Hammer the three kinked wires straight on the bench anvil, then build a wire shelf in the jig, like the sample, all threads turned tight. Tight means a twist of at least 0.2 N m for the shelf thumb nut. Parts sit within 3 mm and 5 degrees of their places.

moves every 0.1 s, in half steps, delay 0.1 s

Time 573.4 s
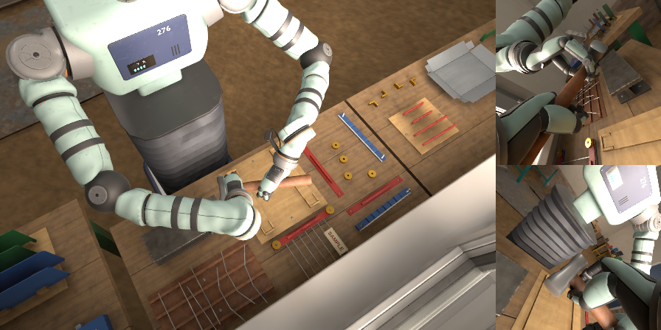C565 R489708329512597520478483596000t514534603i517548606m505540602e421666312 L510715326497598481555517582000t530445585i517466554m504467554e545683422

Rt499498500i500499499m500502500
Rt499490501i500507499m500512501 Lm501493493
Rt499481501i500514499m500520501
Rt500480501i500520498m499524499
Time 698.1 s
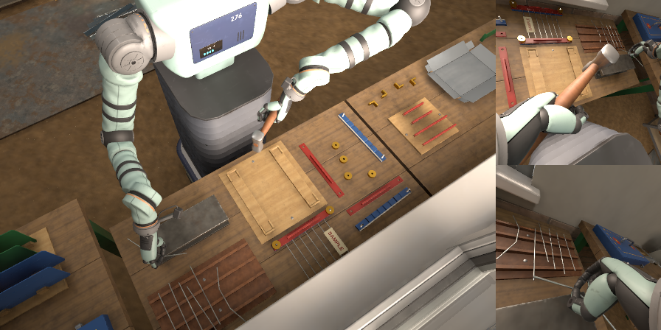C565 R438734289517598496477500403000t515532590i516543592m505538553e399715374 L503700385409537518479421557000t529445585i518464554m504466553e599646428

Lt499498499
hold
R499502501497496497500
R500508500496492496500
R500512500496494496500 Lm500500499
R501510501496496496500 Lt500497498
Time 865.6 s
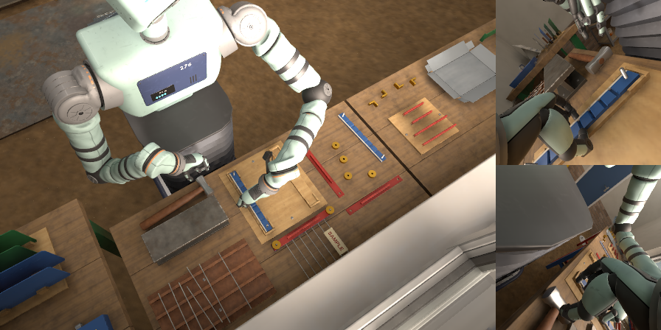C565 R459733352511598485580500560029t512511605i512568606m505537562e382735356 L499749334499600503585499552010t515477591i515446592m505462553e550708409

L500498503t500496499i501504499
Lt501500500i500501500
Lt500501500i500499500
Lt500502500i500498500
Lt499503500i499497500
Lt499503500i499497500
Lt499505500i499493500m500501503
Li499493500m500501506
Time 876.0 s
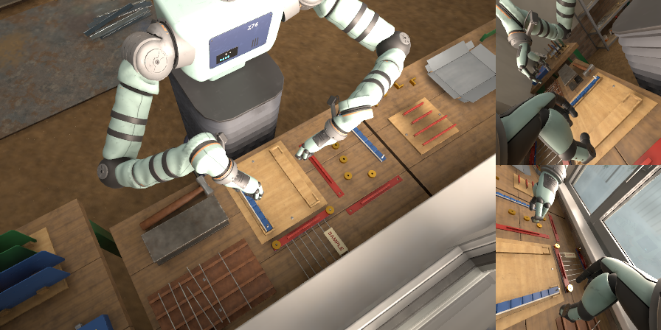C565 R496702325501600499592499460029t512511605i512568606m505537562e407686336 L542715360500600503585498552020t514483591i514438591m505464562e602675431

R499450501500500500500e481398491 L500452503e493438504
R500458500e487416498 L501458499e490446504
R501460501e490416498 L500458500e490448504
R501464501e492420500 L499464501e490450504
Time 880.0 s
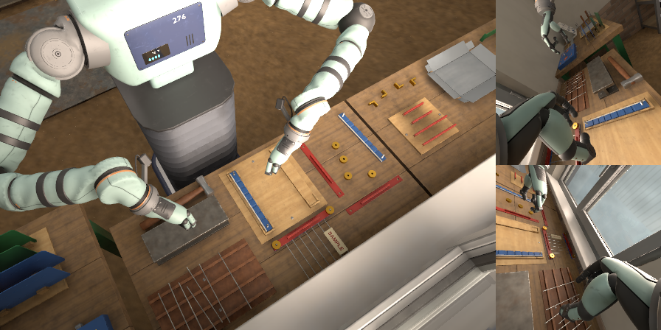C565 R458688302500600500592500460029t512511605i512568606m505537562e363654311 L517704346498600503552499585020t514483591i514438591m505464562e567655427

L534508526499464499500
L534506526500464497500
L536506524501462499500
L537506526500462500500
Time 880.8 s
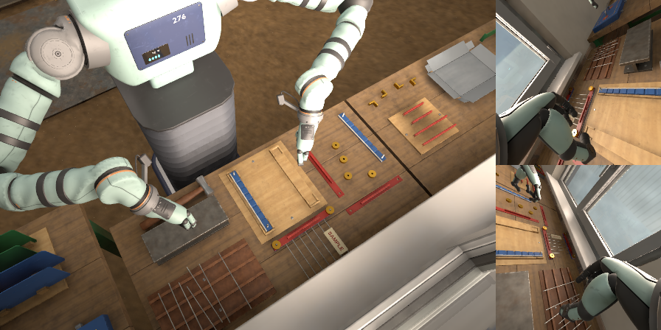C565 R458688302500600500592500460029t512511605i512568606m505537562e363655311 L534708356498600501498499600020t514483591i514438591m505464562e568654444

L536506524501464499500
L534506526501462499500
L534506526499462499500
L536506524499464499500
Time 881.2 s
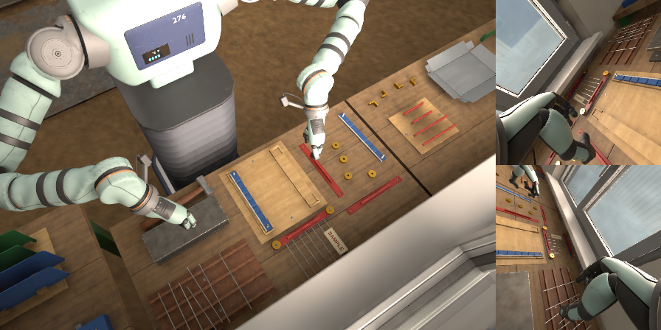C565 R458688302500600500592500460029t512511605i512568606m505537562e363655311 L543711362497600500467499594020t514483591i514438591m505464562e567654452

L536508524501464499500
L536508524501464499500
L536506524500464497500
L534506526499464499500
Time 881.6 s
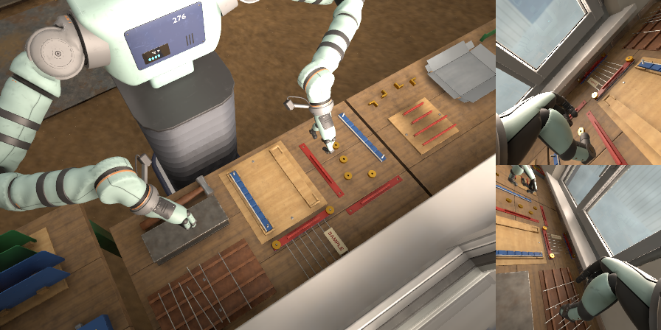C565 R458688302500600500592500460029t512511605i512568606m505537562e363655311 L551713367498600500442499581020t514483591i514438591m505464562e566655455

L534506523500462500500
L536506524501462499500
L536506524501464499500
L534506526501464499500
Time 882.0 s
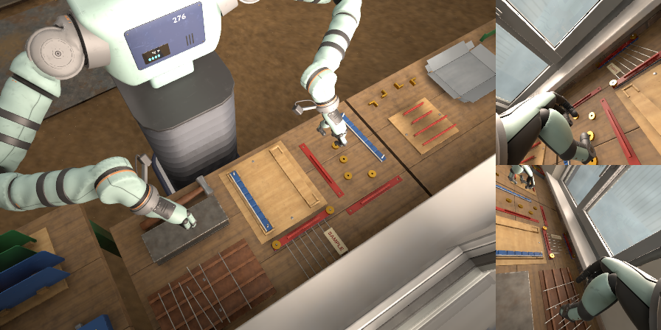C565 R458688302500600500592500460029t512511605i512568606m505537562e363655311 L559715372498600499421499561020t514483591i514438591m505464562e566656457

L534506526501464499500
L534506523500464500500
L536506524500464500500
L536508524501464499500
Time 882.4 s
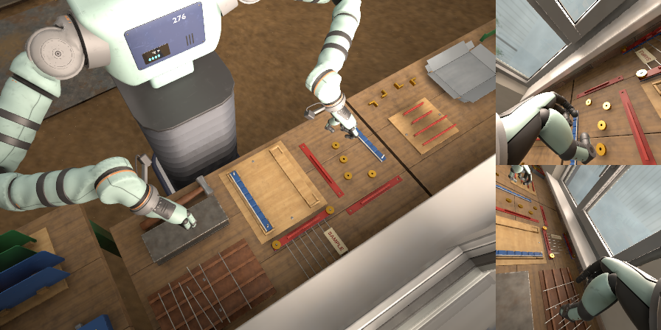C565 R458688302500600500592500460029t512511605i512568606m505537562e363655311 L567717377498600499407499537020t514483591i514438591m505464562e565657458

L536506524501462499500
L536506524501462499500
L536506524501464499500
L534506523500464497500
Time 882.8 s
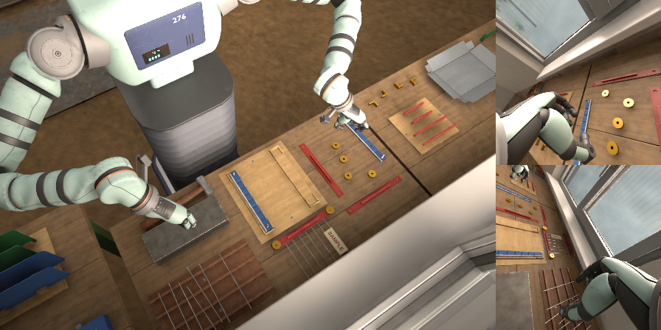C565 R458688302500600500592500460029t512511605i512568606m505537562e363655311 L576719383499600500400499509020t514483591i514438591m505464562e565658458

L533506524500464497500
L536506524500464500500
L536506524500464500500
L536506524501464499500
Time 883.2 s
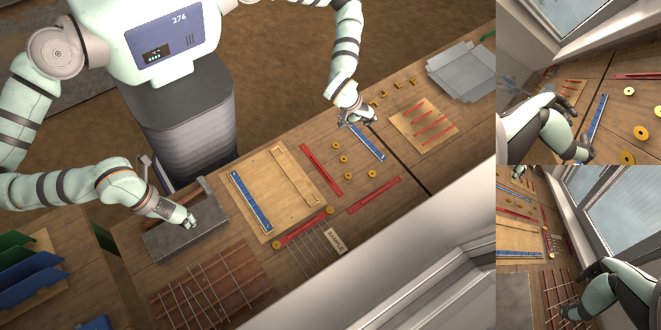C565 R458688302500600500592500460029t512511605i512568606m505537562e363655311 L583721387499600499401499484020t514483591i514438591m505464562e565659457

L536506524501462499500
L534510523501464499500
L531524523501468499500
L526540520501472499500
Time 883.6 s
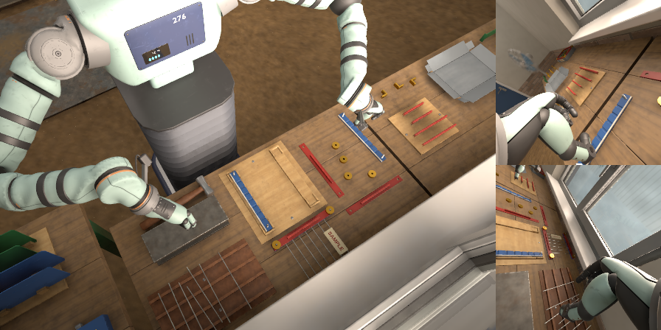C565 R458688302500600500592500460029t512511605i512568606m505537562e363655311 L592724393500600500411500455020t514483591i514438591m505464562e564662454

L516552512499482499500
L508556506499492499500
L501556504
L499552501
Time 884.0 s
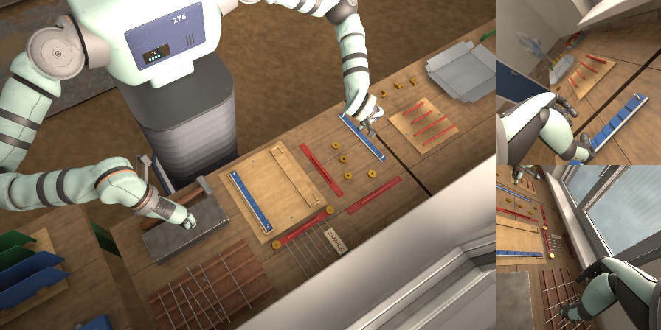C565 R458688302500600500592500460029t512511605i512568606m505537562e363654311 L596736395500600500417500444020t514483591i514438591m505464562e562669451

L496548501
L497540503
L499520501
L499504501
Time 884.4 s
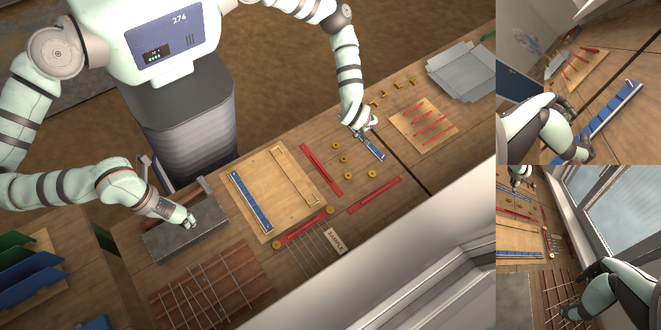C565 R458688302500600500592500460029t512511605i512568606m505537562e363654311 L596746395500600500417500444020t514483591i514438591m505464562e560673449

Le503496494
hold
L500496500500498500500
hold
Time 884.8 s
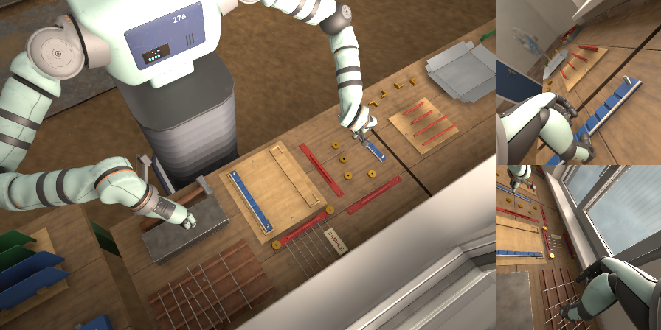C565 R458688302500600500592500460029t512511605i512568606m505537562e363654311 L596747395500600500417500444020t514483591i514438591m505464562e560673448

L499496501
hold
L499498501
L497508500
L496520498
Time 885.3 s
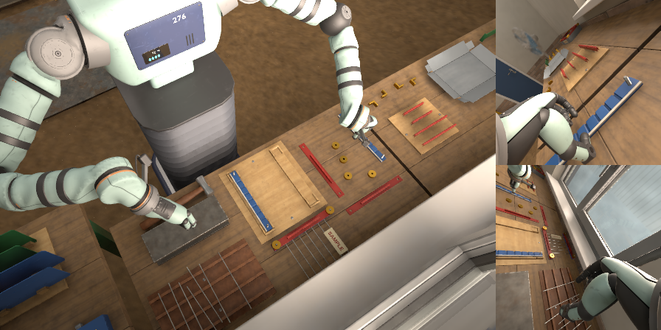C565 R458688302500600500592500460029t512511605i512568606m505537562e363654311 L596748395500600500417500444020t514483591i514438591m505464562e559673448

L497522500
L496516501
L499506501
L499500501
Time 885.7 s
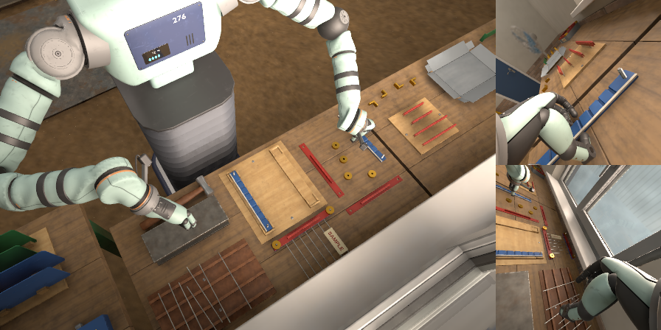C565 R458688302500600500592500460029t512511605i512568606m505537562e363654311 L595752395500600500417500444020t514483591i514438591m505464562e558675447

hold
hold
Lt500498500i500503500
Lt500496500i500505500
Lt500496500
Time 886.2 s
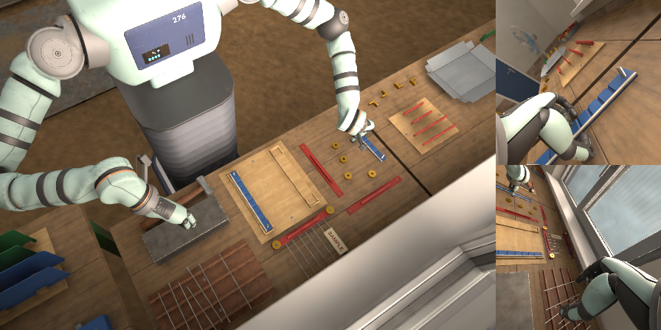C565 R458688302500600500592500460029t512511605i512568606m505537562e363654311 L595752395500600500417500444018t514482591i514440591m505464562e558675447

Lt500496500i500505500
Li500505501
hold
Lt501498500i500499500
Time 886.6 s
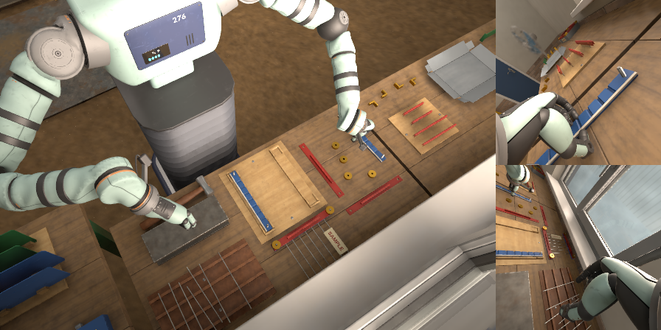C565 R458688302500600500592500460029t512511605i512568606m505537562e363654311 L595752395500600500417500444011t514478591i514445592m505464562e558675447

Lt500500499i500502499
Lt500497498i501505498m500500498
Lt500494497i501508497m500500497
L499494501
L499478501t501493498i502508497m500500497
L499456501
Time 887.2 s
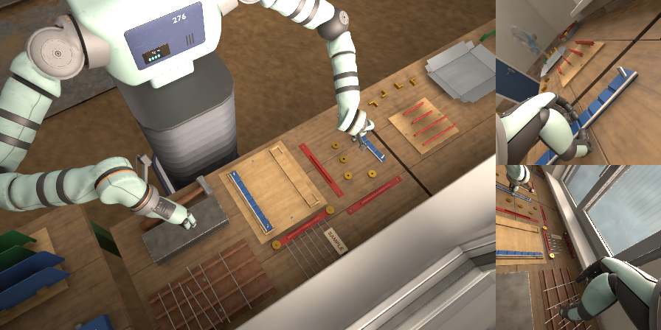C565 R458688302500600500592500460029t512511605i512568606m505537562e363654311 L595752395500600500417500444009t514477590i515446591m505464559e558675447

L499430501m500500497
L497412500500504500500
L490414495500514500500
L482430489500526500500t500493497i500508496m500500498e517458519
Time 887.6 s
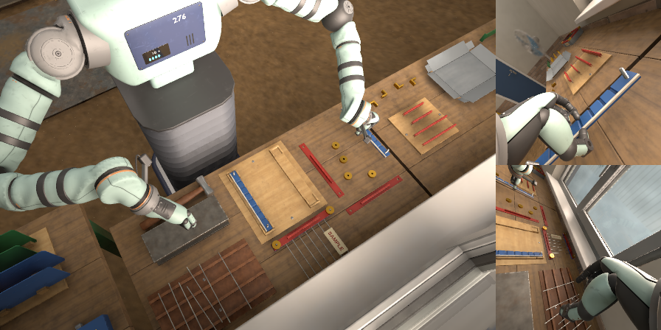C565 R458688302500600500592500460029t512511605i512568606m505537562e363654311 L595736395500600500416500446009t515477591i516447592m505463556e562667453

L478458488500532500500
L475482487500536500500
L474494486500538500500m500499498
L474496486500536500500
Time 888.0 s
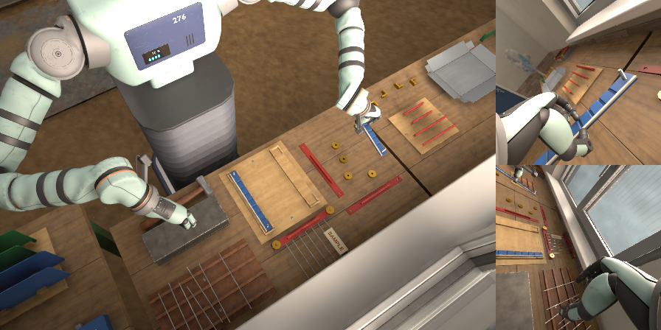C565 R458688302500600500592500460029t512511605i512568606m505537562e363655311 L590729392501600500405500469009t515477591i515447592m505463554e564662456

L474496486500536500500
L474496486500536500500
L474496486500536500500
L475496485499538501500
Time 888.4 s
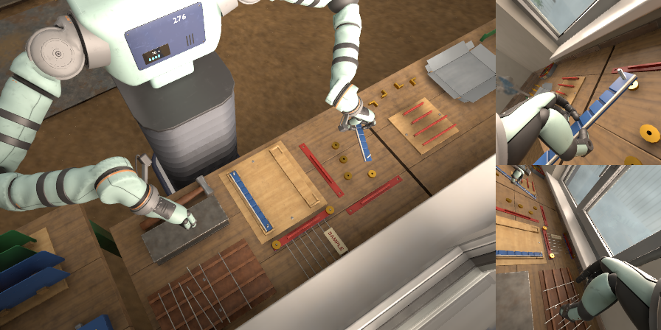C565 R458688302500600500592500460029t512511605i512568606m505537562e363655311 L584729388501600500400501497010t515477591i515447592m505462553e564661459

L475496485499538501500
L474496486500536500500
L474498486500536500500
L475498487500536500500
